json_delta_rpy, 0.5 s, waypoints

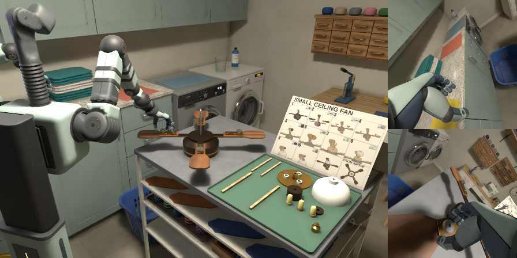R 487 -255 120, 0 0 -100, 77 -63 0, 43, tips 12 11 104, 18 67 105, 3 67 105, -10 68 102. L 425 332 282, 0 0 -100, -99 -17 0, 48, tips 13 -9 104, 17 -70 106, 4 -70 105, -10 -71 103. Base. Camera -704 -768 712, 87 26 -42, 28 -96 -1

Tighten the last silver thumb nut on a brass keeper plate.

{"right": {"position": {"x": 2.1, "y": 1.5, "z": -0.8}, "rotation": {"roll": -0.3, "pitch": 0.2, "yaw": 58.4}, "thumb": {"thumb_x": 0.1, "thumb_y": -0.5, "thumb_z": 0.0}, "index": {"index_x": 0.0, "index_y": -0.6, "index_z": 0.2}, "middle": {"middle_x": 0.0, "middle_y": 0.2, "middle_z": 0.0}, "ring": {"ring_x": 0.0, "ring_y": 0.3, "ring_z": 0.0}}, "left": {"position": {"x": 1.0, "y": -0.5, "z": -0.3}, "rotation": {"roll": 0.1, "pitch": 0.0, "yaw": 0.0}, "thumb": {"thumb_x": -0.1, "thumb_y": 0.4, "thumb_z": -0.2}, "index": {"index_x": 0.7, "index_y": -0.5, "index_z": -0.8}, "middle": {"middle_x": -0.3, "middle_y": -0.5, "middle_z": 0.5}, "ring": {"ring_x": 0.0, "ring_y": -0.1, "ring_z": 0.0}}}
